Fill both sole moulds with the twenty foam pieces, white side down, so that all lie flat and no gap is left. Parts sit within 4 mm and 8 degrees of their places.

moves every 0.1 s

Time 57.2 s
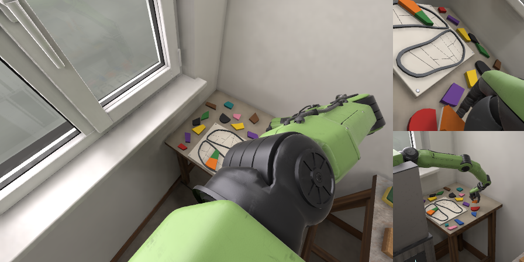C557 R595674360509599505408506539016t515525624i515569625m507544569r490541561e591575306 E451556

R441498524493502499500
R440499520496503499500
R439499517497503499500
R439500514499505498500
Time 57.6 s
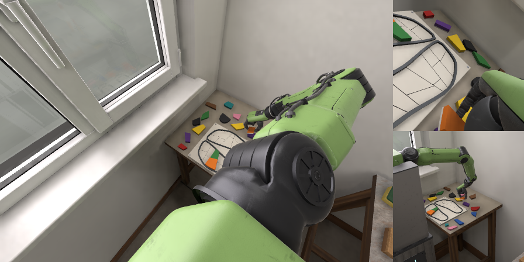C557 R568674368511599498410511542016t515525624i515569625m507544569r490541561e584566318 E451556

R440500510502506497500
R444501504504506496500
R450501496506507496500
R457501489508507497500
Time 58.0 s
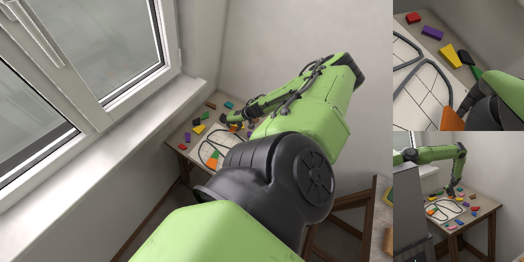C557 R545675369517598503416513552016t515525624i515569625m507544569r490541561e579561325 E451556

R463500483510507499500
R470502478512508500500
R476506476513508500500
R482511479510507500500
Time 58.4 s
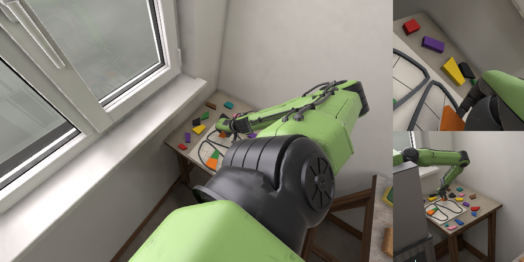C557 R532676360519597517423504563016t515525624i515569625m507544569r490541561e585572315 E451555

R487513484506505501500
R492510492503503501500
R496504498
hold
